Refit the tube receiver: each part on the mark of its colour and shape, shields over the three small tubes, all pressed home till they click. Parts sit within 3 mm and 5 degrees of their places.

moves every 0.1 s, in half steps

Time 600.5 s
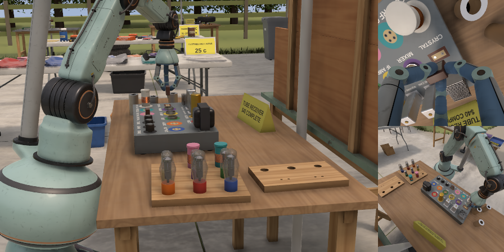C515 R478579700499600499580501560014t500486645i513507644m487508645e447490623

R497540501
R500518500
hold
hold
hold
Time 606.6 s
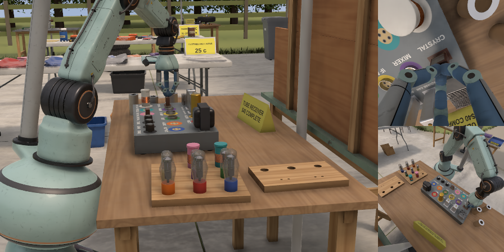C515 R478583699501600501578499562000t500494646i505502646m495503646e448490623

R500532500
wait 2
R498514499t500523484i470484474m530483474
R499494497t500511491i484491486m516491486
R502470494t500492498i504503497m495503497
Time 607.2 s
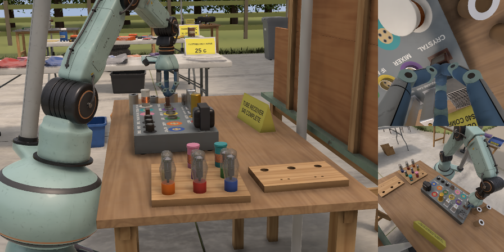C515 R478582699500600500578500562000t500493646i505503646m495503646e448490622

R505448485500498500500t500494500i505504500m494504500
R510440461500496500500t500484502i515510502m484510502
R518444436500492500500t500477502i522513502m478513502
R525458414500488500500
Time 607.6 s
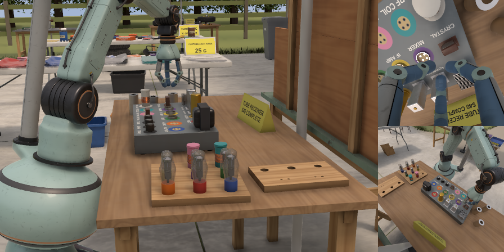C515 R480571691500600500576499565027t500478647i518510646m482510646e446484614

R530474400500488500500
R530486398498488499500i505503500m495503500
R533494397497486501500
R531500395497486501500
